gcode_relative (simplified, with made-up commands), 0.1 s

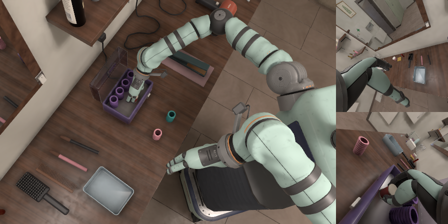R 488 -416 875, 3 -3 -100, 72 69 0, 23, tips 12 22 104, 18 58 105, 3 57 104. L 466 -47 1351, 0 0 -100, -100 0 0, 81, tips 13 10 103, 18 -89 104, 3 -89 105. Camera 636 22 1985, -22 -29 -93, -95 27 15

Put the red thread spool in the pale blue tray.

T1 G91 G1 X0.0 Y0.0 Z0.0 A0.0 B0.0 C0.0 S7.5
